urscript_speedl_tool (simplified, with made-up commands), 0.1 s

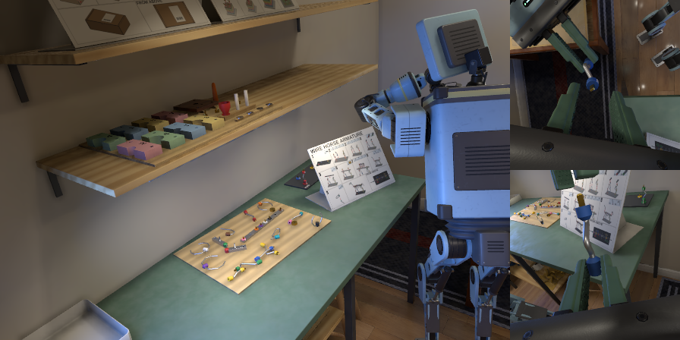R 866 676 1703, -95 30 7, 8 4 100, 15. L 811 593 1710, 34 94 -7, -80 25 -54, 36. Base. Camera 916, -5 40 92, 99 12 0

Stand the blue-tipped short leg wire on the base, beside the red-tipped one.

right: speedl(in_tool([0.000, 0.000, 0.000, 0.00, 0.00, 0.00]), a=5)
right: rq_move(255)
left: speedl(in_tool([0.005, -0.011, 0.097, -0.05, -0.03, -0.05]), a=5)
left: rq_move(172)
set_base([0.000, 0.000, 0.00])
